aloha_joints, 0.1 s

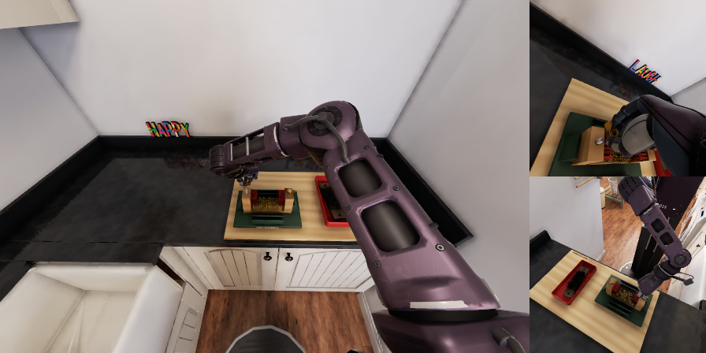R joints 105 -1 -126 79 -104 73 -62, 570 29 169, 0 -1 -100, 84 -54 0, 10, tips 13 28 104, 21 51 105, 5 49 105, -9 36 47, -18 35 43. Torso joints 807. Camera 134 -6 622, 71 -5 -70, -7 -100 0
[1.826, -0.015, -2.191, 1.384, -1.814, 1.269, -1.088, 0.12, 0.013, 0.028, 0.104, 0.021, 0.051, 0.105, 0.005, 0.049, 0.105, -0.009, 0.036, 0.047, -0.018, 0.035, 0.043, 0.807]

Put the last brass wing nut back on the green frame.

[1.791, -0.031, -2.207, 1.368, -1.841, 1.257, -1.061, 0.00, 0.014, 0.037, 0.101, 0.019, 0.044, 0.103, 0.005, 0.045, 0.103, -0.009, 0.036, 0.047, -0.018, 0.034, 0.043, 0.807]
